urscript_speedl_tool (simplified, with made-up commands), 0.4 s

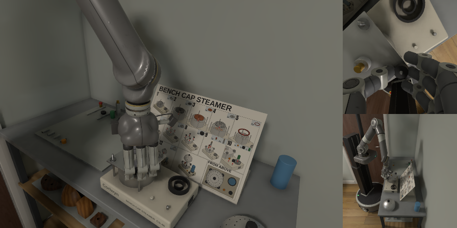R -64 402 449, 0 100 0, 29 0 -96, 22, tips 0 -21 175, 30 15 176, 0 24 178, -30 15 176. Base. Camera 1342, 3 45 89, 100 -7 0

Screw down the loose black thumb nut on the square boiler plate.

speedl(in_tool([0.000, 0.001, -0.001, 0.00, 0.00, 0.29]), a=5)
rq_move(225)
set_thumb([0.000, -0.011, 0.004])
set_index([0.000, 0.007, 0.002])
set_middle([0.000, 0.005, 0.000])
set_ring([0.000, 0.009, 0.002])
set_base([0.000, 0.000, 0.000])
